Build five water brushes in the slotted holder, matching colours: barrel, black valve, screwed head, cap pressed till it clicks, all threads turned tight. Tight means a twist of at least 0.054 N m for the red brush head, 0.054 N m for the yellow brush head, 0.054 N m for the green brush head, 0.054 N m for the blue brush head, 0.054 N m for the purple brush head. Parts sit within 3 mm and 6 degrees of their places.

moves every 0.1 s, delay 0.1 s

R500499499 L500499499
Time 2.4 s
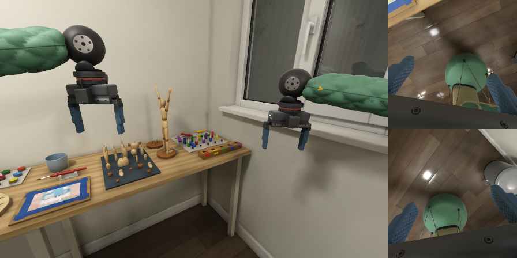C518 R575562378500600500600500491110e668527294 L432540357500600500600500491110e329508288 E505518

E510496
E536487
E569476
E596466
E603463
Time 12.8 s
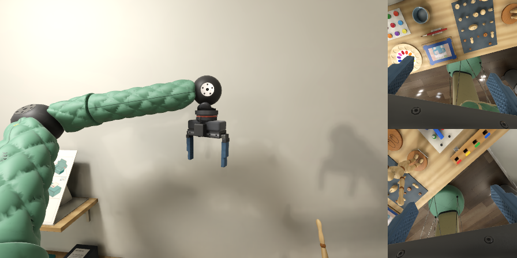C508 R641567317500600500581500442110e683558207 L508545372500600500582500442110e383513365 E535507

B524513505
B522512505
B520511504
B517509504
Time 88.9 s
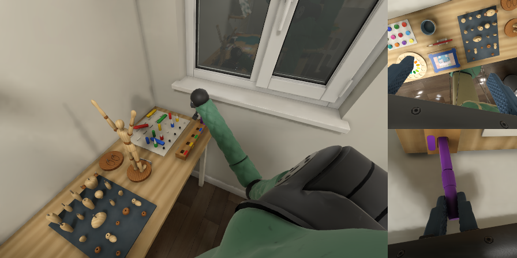C544 R512647446512575566402500518017e571673326 L361529281500600500580500560110e330497161 E463543

R501508500
R501507499
R501503499501500500514
hold
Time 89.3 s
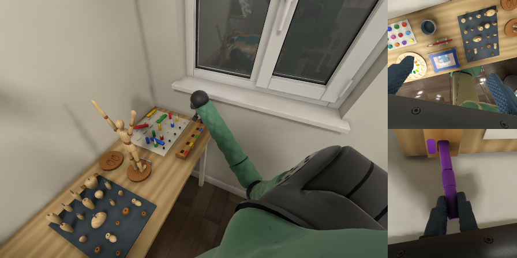C544 R512650446512574566402500518017e572673325 L361529281500600500580500560110e330497161 E463543

hold
hold
R501498500
R501495497
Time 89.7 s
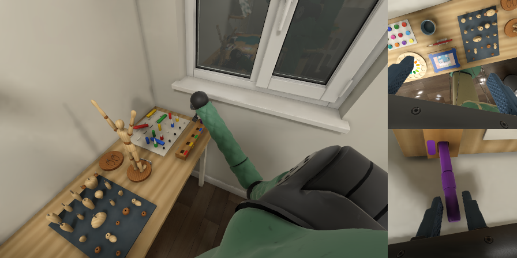C544 R512650446512574566402500518031e572673324 L361529281500600500580500560110e330497161 E463543

R501492494
R500488490
R499485487
R498486488e493500503
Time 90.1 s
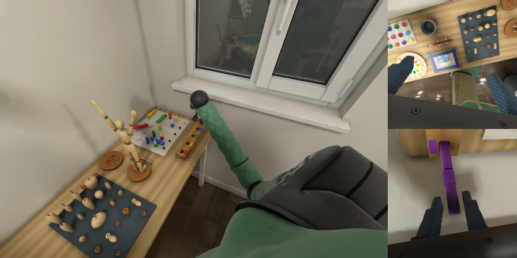C544 R511646443512574566402500518031e573673324 L361529281500600500580500560110e330497161 E463543

R499490491
R500495496
hold
hold
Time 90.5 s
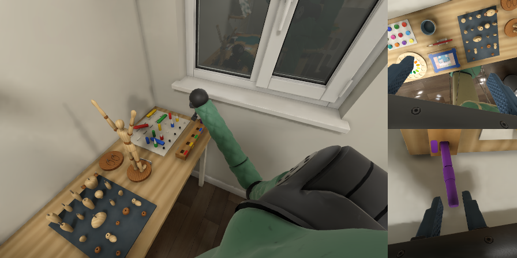C544 R511643441512574566402500518031e572673325 L361529281500600500580500560110e330497161 E463543

hold
hold
R502498499
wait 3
Re504496506
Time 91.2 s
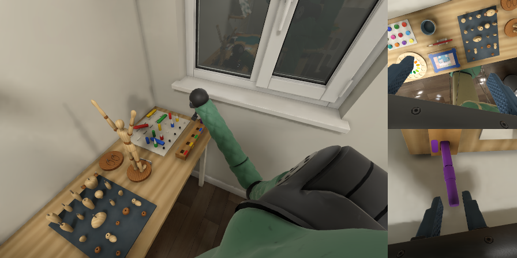C544 R511643440512574566402500518031e572673325 L361529281500600500580500560110e330497161 E463543

Re519489513
R502499500e531482519
Re534478521
Re532476521
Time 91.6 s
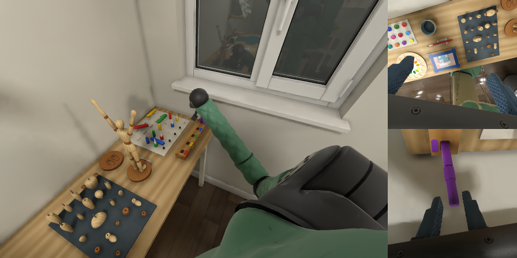C544 R511643440512574566402500518031e583667330 L361529281500600500580500560110e330497161 E463543

Re531474521
Re530473521
Re528473521
Re527471522
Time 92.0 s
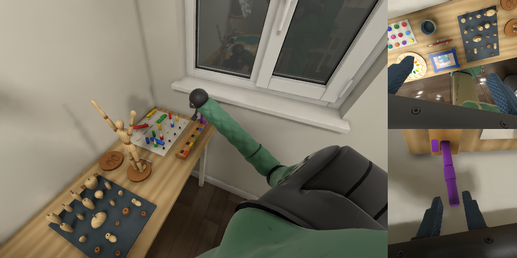C544 R511643440512574566402500518031e597657338 L361529281500600500580500560110e330497161 E463543

Re525470522
Re523468521
Re520469520
Re519467521
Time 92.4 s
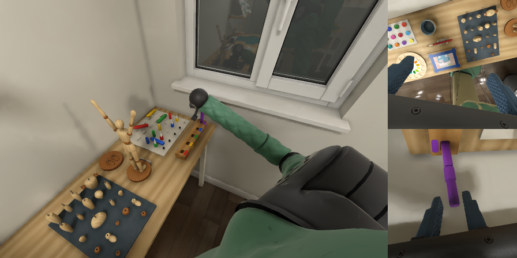C544 R511643440512574566402500518031e608644345 L361529281500600500580500560110e330497161 E463543

Re517467521
Re516467520
Re513467519
Re511468518
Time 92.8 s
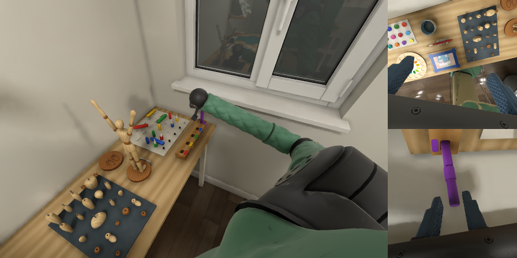C544 R511643440512574566402500518031e616630353 L361529281500600500580500560110e330497161 E463544

Re509468518
Re507469517
Re504475514
hold
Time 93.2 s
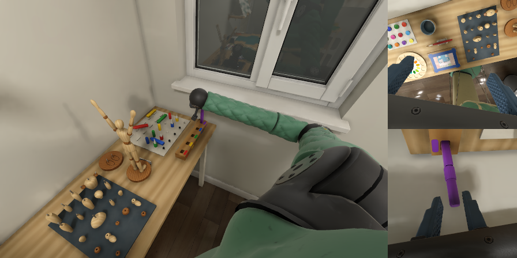C544 R511643440512574566402500518031e621616359 L361529281500600500580500560110e329497161 E463543

hold
hold
hold
R495499498500500500505
R487499497
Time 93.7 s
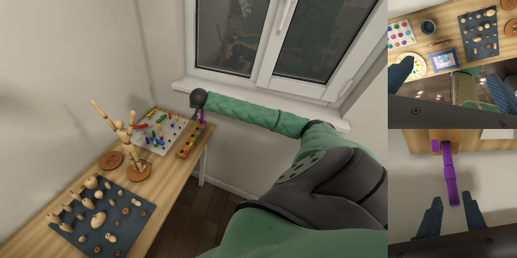C544 R510643440512574566402500518031e621616359 L361529281500600500580500560110e329497161 E463543

R473499496
R461498495
R449499494
R442500494499501500500
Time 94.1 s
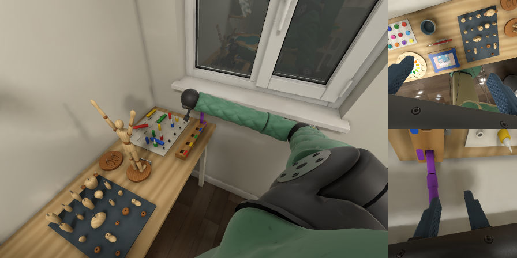C544 R496644439512574566402500518036e607624363 L361529281500600500580500560110e329497161 E463543

R439504497497502502500
R440509501494503503500
R444515507491505504500
R445518511489506505500
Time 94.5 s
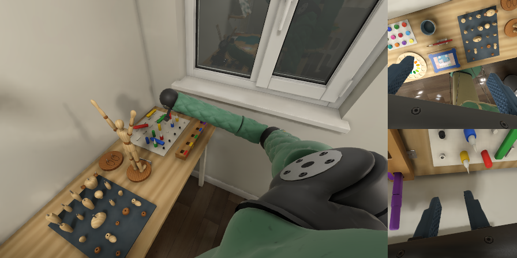C544 R471648440512580559403499522036e581635368 L362529281500600500580500560110e330497161 E463543

R447521514488507506500e428518504
R449523516486507506500
R456528522484509507500
R467532528482511507500
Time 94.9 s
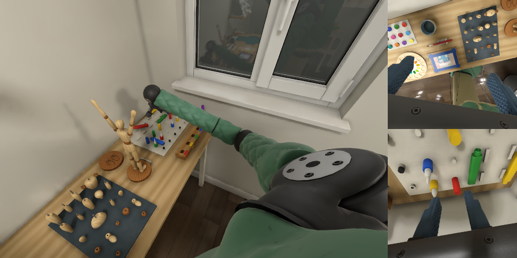C544 R451658447511591541406497533036e554640370 L362529281500600500580500560110e330497160 E463543

R482534531482511506500
R494530529484509505500
R501520522489507503500
R502513514493505502500
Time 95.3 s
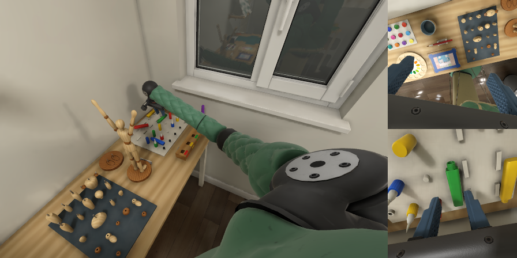C544 R445670457509598518411500546036e539638371 L362529281500600500580500560110e331497160 E463543

R502504507
hold
hold
hold
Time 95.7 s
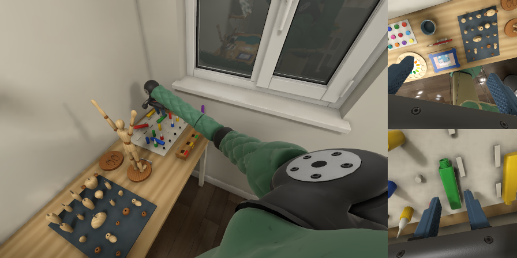C544 R445671459509598515412500548036e537637371 L362529281500600500580500560110e331497160 E463543

R502503500
R502508500
R502514500
R502517500500501501500
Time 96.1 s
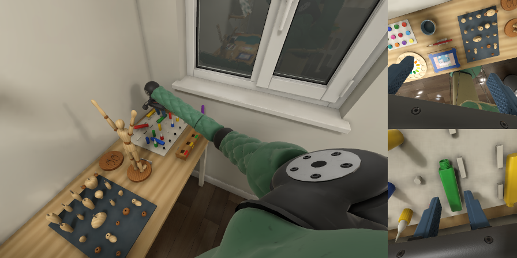C544 R445675460509598515412500548036e537638371 L362529281500600500580500560110e331497160 E463543

R502516499
R502511499
R501505500
R501502500
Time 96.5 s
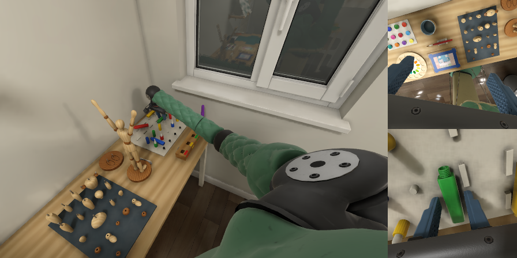C544 R446680459508598515413500548036e537640369 L362529281500600500580500560110e331497160 E463543

hold
hold
R501499500500500500483
hold
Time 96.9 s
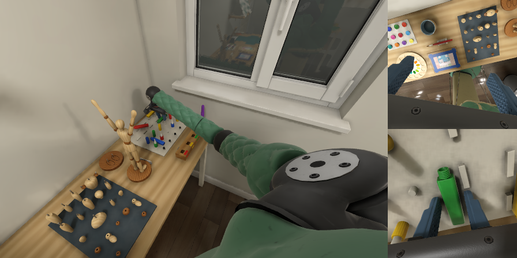C544 R445681459508598515413500548036e537640369 L362529281500600500580500560110e331497160 E463543

hold
hold
hold
R502498500500500500496
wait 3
R501493499
R501485498500500501500
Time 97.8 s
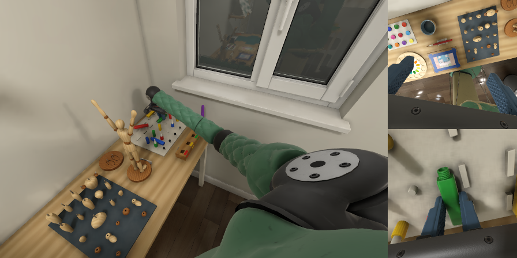C544 R446681460509598515413500548021e537640370 L362529281500600500580500560110e331497160 E463543

R500474491502504505500
R498466482504509510500e507512490
R496463468506516519500
R496464457506521525500
